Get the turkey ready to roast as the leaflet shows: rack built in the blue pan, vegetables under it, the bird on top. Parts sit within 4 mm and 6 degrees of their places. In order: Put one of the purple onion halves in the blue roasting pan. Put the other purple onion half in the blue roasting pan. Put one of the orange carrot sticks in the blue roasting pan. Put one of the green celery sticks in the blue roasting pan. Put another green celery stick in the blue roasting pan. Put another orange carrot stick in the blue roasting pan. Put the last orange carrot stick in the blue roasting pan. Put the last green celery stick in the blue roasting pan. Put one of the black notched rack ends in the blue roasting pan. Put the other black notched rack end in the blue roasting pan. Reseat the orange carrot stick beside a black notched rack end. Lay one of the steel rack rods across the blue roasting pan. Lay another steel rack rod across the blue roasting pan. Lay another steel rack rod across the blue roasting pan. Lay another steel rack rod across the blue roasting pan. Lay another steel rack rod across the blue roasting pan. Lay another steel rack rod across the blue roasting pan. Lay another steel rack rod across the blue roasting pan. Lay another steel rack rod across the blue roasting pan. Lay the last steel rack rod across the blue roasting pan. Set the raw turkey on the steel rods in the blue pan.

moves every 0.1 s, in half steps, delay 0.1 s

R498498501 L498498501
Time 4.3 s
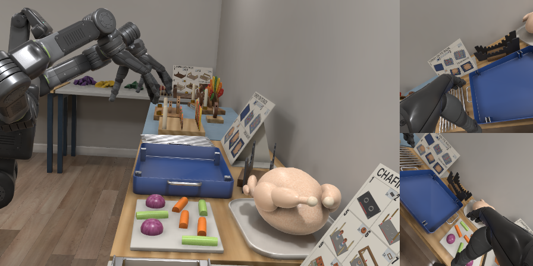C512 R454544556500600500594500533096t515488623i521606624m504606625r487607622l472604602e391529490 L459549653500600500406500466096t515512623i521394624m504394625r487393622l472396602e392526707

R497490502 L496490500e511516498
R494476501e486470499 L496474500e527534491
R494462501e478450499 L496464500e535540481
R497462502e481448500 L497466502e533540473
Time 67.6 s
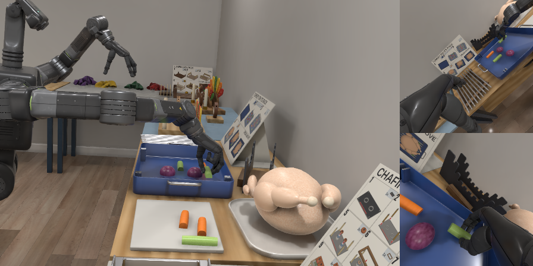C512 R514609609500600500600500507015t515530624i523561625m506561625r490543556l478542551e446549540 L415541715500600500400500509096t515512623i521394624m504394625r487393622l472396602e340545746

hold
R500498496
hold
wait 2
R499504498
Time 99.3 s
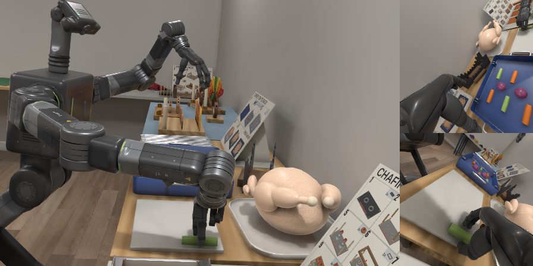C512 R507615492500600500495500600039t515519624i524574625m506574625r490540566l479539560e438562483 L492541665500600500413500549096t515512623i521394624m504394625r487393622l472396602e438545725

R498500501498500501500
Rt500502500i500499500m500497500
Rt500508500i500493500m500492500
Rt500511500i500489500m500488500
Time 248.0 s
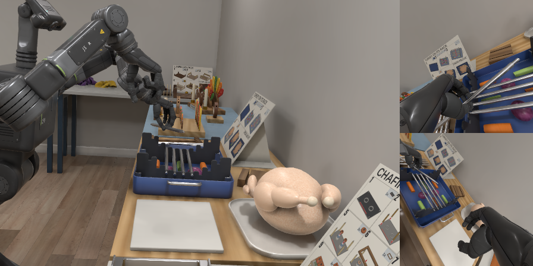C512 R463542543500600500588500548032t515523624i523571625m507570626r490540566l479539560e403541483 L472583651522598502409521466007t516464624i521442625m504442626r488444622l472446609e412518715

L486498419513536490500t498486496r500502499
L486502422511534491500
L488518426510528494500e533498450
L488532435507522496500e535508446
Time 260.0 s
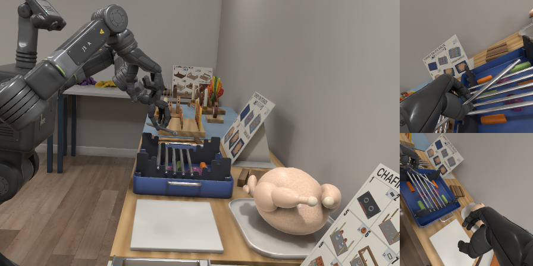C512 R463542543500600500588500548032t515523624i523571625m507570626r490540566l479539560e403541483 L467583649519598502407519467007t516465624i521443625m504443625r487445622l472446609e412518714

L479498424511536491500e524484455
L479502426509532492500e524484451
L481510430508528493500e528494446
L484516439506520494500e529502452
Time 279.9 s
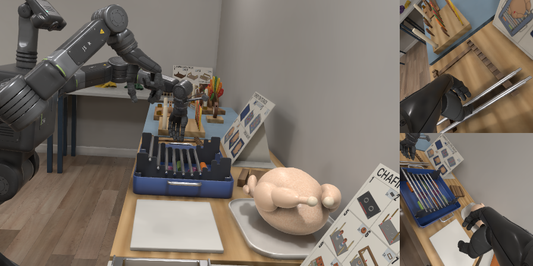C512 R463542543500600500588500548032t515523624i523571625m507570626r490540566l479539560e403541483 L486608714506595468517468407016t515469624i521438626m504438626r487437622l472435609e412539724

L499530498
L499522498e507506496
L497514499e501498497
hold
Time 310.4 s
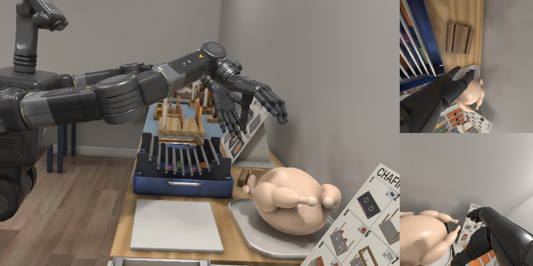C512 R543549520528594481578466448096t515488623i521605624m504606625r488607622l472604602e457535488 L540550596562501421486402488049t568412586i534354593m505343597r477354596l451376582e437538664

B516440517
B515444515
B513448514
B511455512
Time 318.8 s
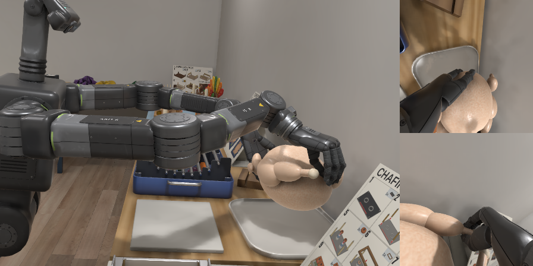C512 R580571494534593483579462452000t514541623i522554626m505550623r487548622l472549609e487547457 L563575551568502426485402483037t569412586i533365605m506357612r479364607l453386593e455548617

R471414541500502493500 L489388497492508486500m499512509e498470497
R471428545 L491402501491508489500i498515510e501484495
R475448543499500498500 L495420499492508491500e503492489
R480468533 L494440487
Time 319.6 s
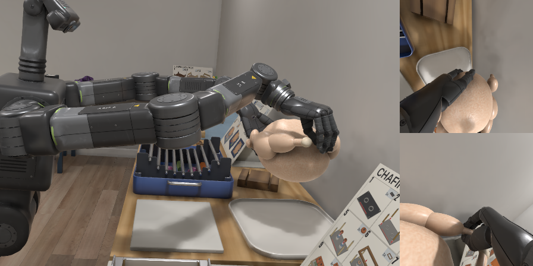C512 R576556498537591482576459449000t513541623i522554626m505550623r487548622l472549609e486539460 L561560556565501424482403483037t569412586i533366606m506355611r478365607l453386593e453542620

Lr502512508 B499502500
B496507500
B493515500
B489523500
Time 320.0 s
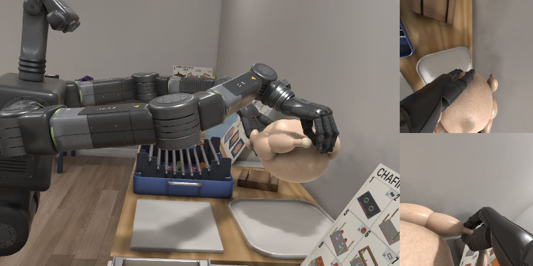C512 R576556498537591482576459449000t513541623i522554626m505550623r487548622l472549609e485538461 L561560556565501424482403483037t569412586i533366606m506355611r478365607l453386593e452542622

Li497514511m499513510r503512508 B485531500
B481537501
Lm499514510 B478544501
Lr503511508 B476549500
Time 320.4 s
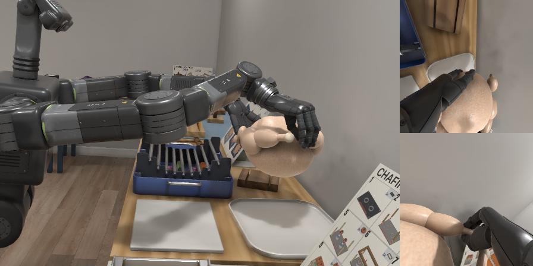C512 R566556510537591482576459449000t513541623i522554626m505550623r487548622l472549609e477538472 L552560568565501424481403484037t569412586i533365605m506355611r478365607l453386593e443542633

B474554500
Li497515510 B472557500
Lm499512508 B469561500
R487480524 Lr503511509 B469562500
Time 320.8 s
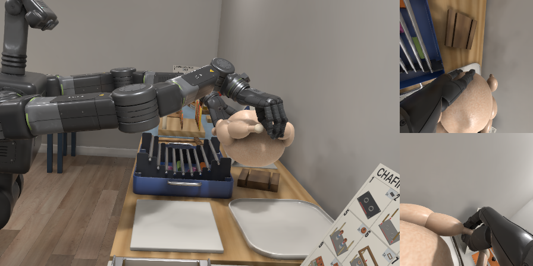C512 R550556530537591482576459449000t513541623i522554626m505550623r487548622l472549609e460538492 L536560587565501424481403483037t569412586i533365606m505357612r478365607l453386593e427542653

B469563501
Li497515511 B469563501
B469562501
B470559500
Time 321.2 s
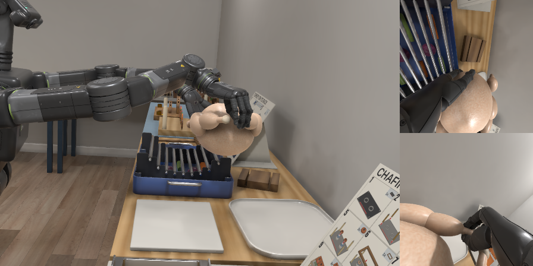C512 R530555554537591482576459449000t513541623i522554626m505550623r487548622l472549609e441538515 L516559611565501424481403483036t569412586i533365605m505357612r478364606l453386593e407542676

Lm500511509 B473555500
Li497516511 B475551500
Lm500510508 B477546500
Lm500511509r504512509 B480541500
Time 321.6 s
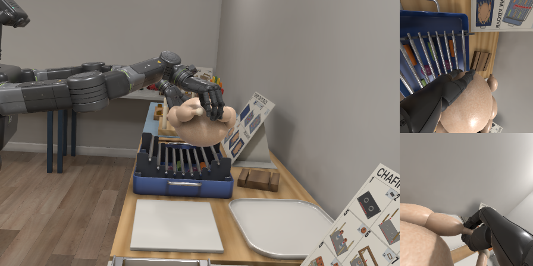C512 R513555575537591482576459450000t513541623i522554626m505550623r487548622l472549609e424538537 L498559633565500424481403484037t569412586i533365605m505356611r478364606l453386593e390542697

Li497516511 B483534500
B487526500
R490484515502496499500 Lr503512509 B490519500
B494512500
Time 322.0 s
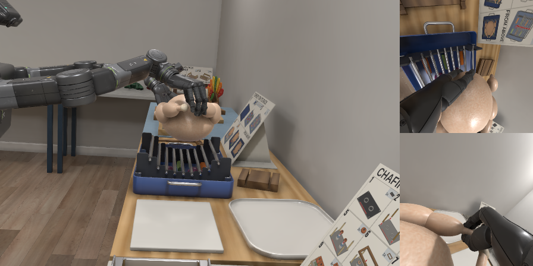C512 R502555589537591482576459450000t513541623i522554626m505550623r487548622l472549609e413539550 L487559646565500424481403484037t569412586i533366606m506355611r479364607l453386593e379542710

Lm500512509
Lm499513509
hold
hold
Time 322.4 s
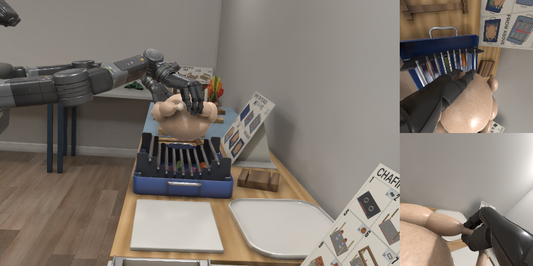C512 R500555591537591483576459449000t513541623i522554626m505550623r487548622l472549609e411539552 L485560649565501424482403483037t569412586i533366606m506356612r479364607l453386593e377542712

Lr503513509
Lm500510508
Lr503513508
hold
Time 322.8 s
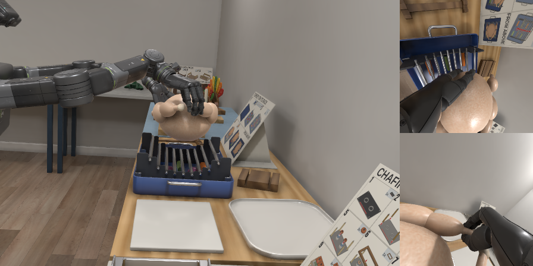C512 R500555590537591483576459449000t513541623i522554626m505550623r487548622l472549609e411539552 L485560648565501424482403483036t569412586i533366606m506357612r479365607l453386593e376542712

R489484521 Li496515512
Lm499511508r503512509
Li496516512r503513509
R487488522 L494460475i496515511
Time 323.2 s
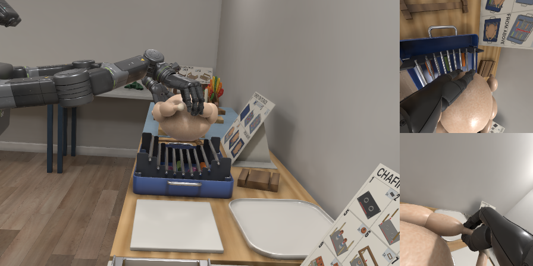C512 R500556590537591483576459449000t513541623i522554626m505550623r487548622l472549609e411539552 L485560648565501424482403483037t569412586i533364605m506356612r478365606l453386593e377542712

R487496522500496500500 L494470475m500510508r503512509
R490514522499496503500 L498486473490504495500i496516511m500509508
R494532520499496503500 L501502474491504496500m500509508
R494542520499496503500 L502510473492504498500i496517512r504512509
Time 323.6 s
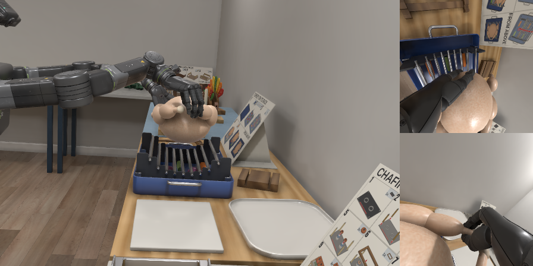C512 R500558590536592483576460449000t513541623i522554626m505550623r487548622l472549609e411540552 L485563648565501424482403484037t569412586i533365605m506356611r478365606l453386593e377543712

R493542519499496503500 L501514471m500511509
R491532520499496503500 L500502472491502496500m500511508
R489518521 L498488473
R487500522500496500500 L497470476m499512509
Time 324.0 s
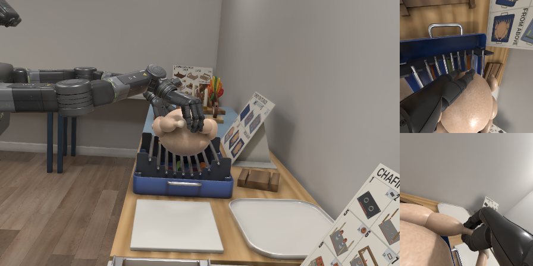C512 R501570589533593482577462449000t513541623i522554626m505550623r487548622l472549609e411546551 L486574647565503424485402484037t569412586i533366606m506355611r479365607l453386593e378549711

hold
R488482523 L497456476
Li495517511
Lr503512509
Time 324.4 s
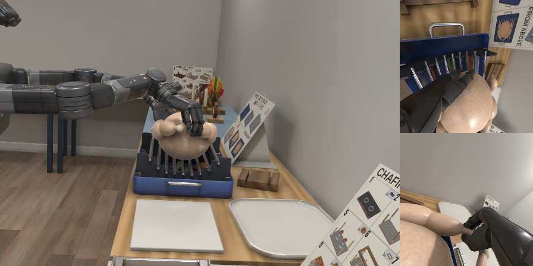C512 R501573589533593482577463449000t513541623i522554626m505550623r487548622l472549609e412547551 L486576647565503424486402484037t569412586i533366606m506356612r479365607l453386593e378550711

hold
R489486525 L495458477
R489490528501494497500 L495462480
R487494529 L494468483492500491500
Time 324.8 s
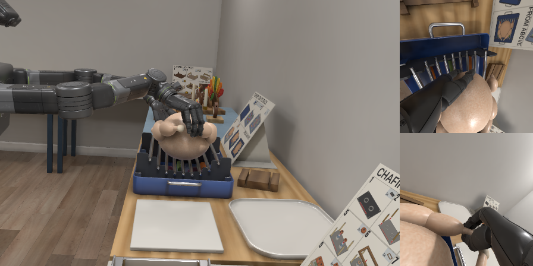C512 R501573589533593482577463449000t513541623i522554626m505550623r487548622l472549609e412547551 L486576647565503424486402484036t569412586i533366606m505356612r478365607l453386593e378551711

R487496529 L493468481
R488494526 L494468478
R488492523 L498468478i496516511m500510508
R488490519e503494517 L499470479494502494500
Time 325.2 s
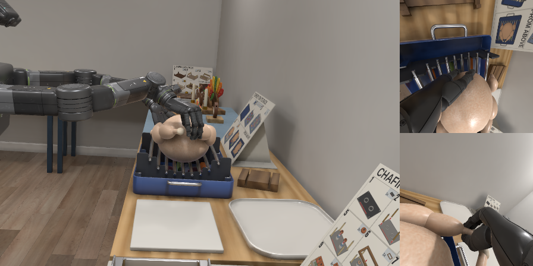C512 R501576591534593483578462449000t513541623i522554626m505550623r487548622l472549609e412549551 L485579648565503424485403483037t569412586i533366606m505356612r478365607l453386593e377552713

R489492516499498498500 L500476481495502496500
R489490513 L501480486496500498500
R492492514499500498500 L501484486496500498500r504510508
L501482486i495513509m500507505
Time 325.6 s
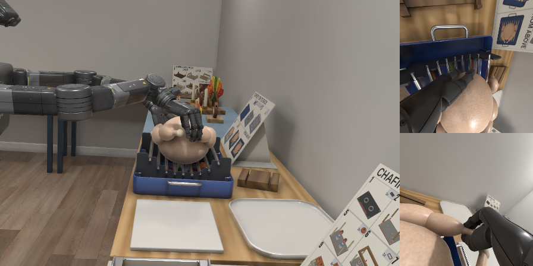C512 R500577590534592482577462449000t514541623i522554626m505549623r487547622l472549609e412549551 L486581649565505424486403482034t569412586i533368608m506359614r479367609l453386593e378552712

R493490516498498501500 Li495511508r503507505
Li495509507m500504502
L500478484i495508506m500502501r503506504
Rt505527486i497481492m500496498 Li495508506m500501500r503504503
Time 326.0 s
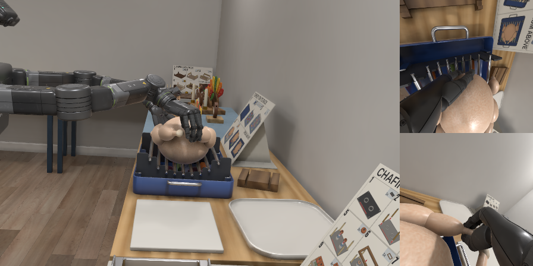C512 R500577590534592482577462448000t514541623i523554626m505549623r487547622l472549609e412549552 L486582649565506425487403481032t569412586i533370609m506362616r479368610l453386593e378553711

R494490513t502513495i498490497m500498499r501498499 L499480487i495507505r503504503e504496491
R495492510t500499500i501500500m500501500r500501500 L498482489m500500501r503503502
R494494506i501500500l500501500 L496486493i495506505m500498500
R494496506t500498500i501500499m500501500r500501500l500502500 L496492498i495506504m500499500r504503502
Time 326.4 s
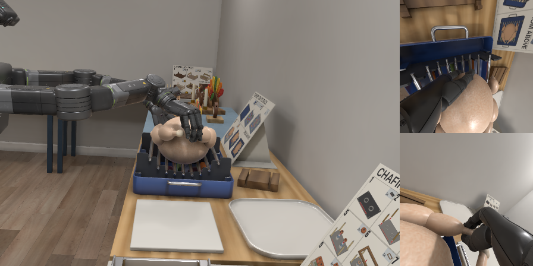C512 R500577590534592482577462449000t514540623i522558627m505551624r487549622l472549609e412549552 L486581649565505424486403482034t569412586i533369608m506359614r478367609l453386593e378552711

R495496503t500498500m500502500r500501499l500503500 L497496502i495505504m500500499r504502502
R496498500t500496500i500501499m500504500r500504500l499505500 L496498505i495504503m500500499r503501501
R496498498t501490500i500509498m500512500r501515499l500514501 L495498510i496502502m500498498r502500501
Rt501484501i499516498m499520501r500520499l500520500 L492496514i497501500r502500500
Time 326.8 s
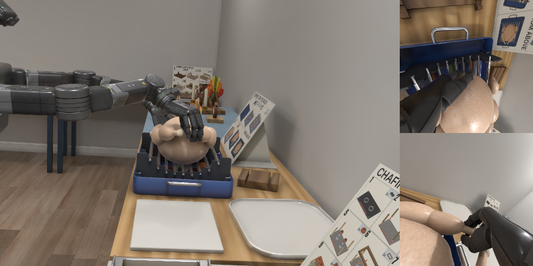C512 R500577590534592482577462449004t514537623i523560627m505554624r487552622l472553609e412549551 L486582650565503424485403483033t569412586i530371610m505358613r480367609l453386593e378553712

Rt501486501i498516498m499515501r501516499l500518500 L491492520i499499499m500498498r501500500
Ri499507500m499509501r500511500l501509499 L490488522i500498498m500498498r499499499
R498496501r500504500l501506499 L490486527i502497498m500499499r497498498
L490484527i503496497r497498498
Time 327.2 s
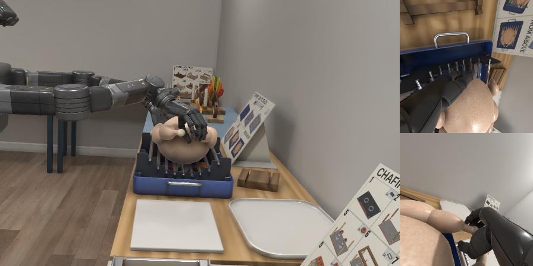C512 R500577590534592482577462450035t515522624i521575625m504571625r487572621l472572609e412549551 L484581654565502424485402484035t569412586i529370609m505356611r481366609l453386593e376554715

Ri500498500 L491484524i503497497
Rl500501500 L491486520i502498498
R497492499 L491486512
R497484499 L491484508
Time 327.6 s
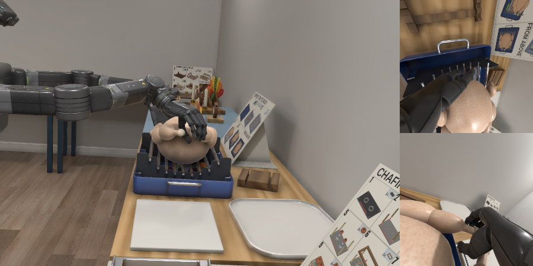C512 R500577590534592482577462450035t515522624i521572625m504572625r487573621l473575609e412549551 L483579658565502424485402484036t569412586i532366606m505356611r479365607l453386593e374553718

R497472499 L486474508
R496460500 L480462514
R493446500 L478446522
R490432499t500498500i500501500m500502500r500502500l500501500 L480436529l500499500
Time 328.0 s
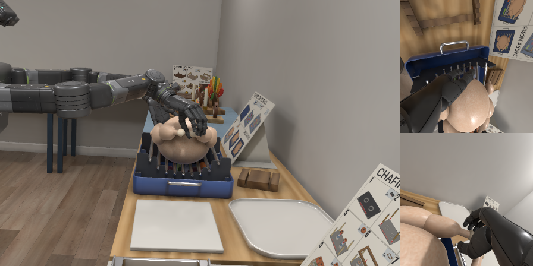C512 R500572590534592482578462450035t515522624i521572625m504572625r487573621l473575609e412547552 L481573661565502424485402484037t569412586i532366606m505356611r479365607l453386593e372551721

R483418499t500493500i500507500m500507500r500507500l500506500e495458503 L487422536i501494494m500494494r499494494l499495495e488462512
R476404498t500488500i500512500m500512500r500512500l500509501e491448501 L491412543i502491491m500491491r499491491l498493493
R473398498 L495408545
R473400498 L494412544i501496496
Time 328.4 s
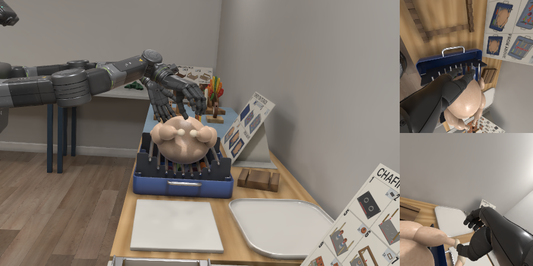C512 R497555590534592482577462450052t515514624i521581625m504581625r487581621l473583610e411539552 L478557669565502424485402484043t569412586i533359599m505349605r478358600l452381587e369543724

R476422498l500503499 L496432533
R483444499 L498450524
R490470499 L497474511
Rl500501500 L498488504
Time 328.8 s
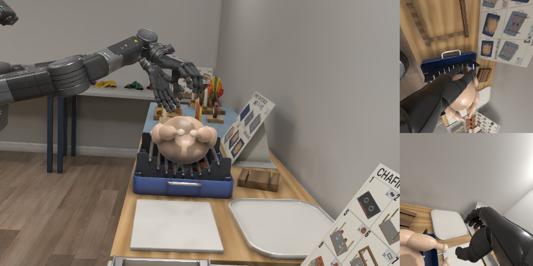C512 R493540589534592482577462450059t515509624i521584625m504584625r487585621l472586609e409532552 L478545675565502424485402484046t569412586i534357597m505347602r477356598l451379586e368538724

R497496499
hold
hold
hold
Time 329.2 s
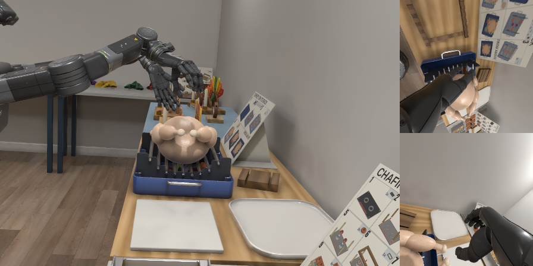C512 R493540589534592482577462450059t515509624i521584625m504584625r487585621l472587609e409531553 L478544676565502424485402484046t569412586i534357597m505347602r477356598l451379586e368538724

hold
hold
hold
hold
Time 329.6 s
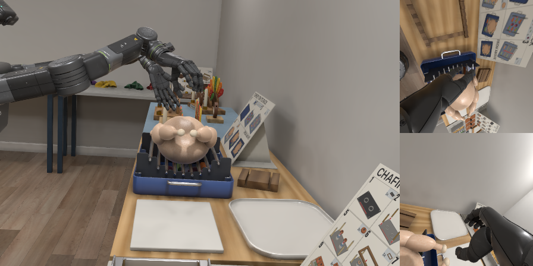C512 R493540589534592482577462450059t515509624i521584625m504584625r487585621l472587609e409531553 L478544676565502424485402484046t569412586i534357597m505347602r477356598l451379586e368538724

done
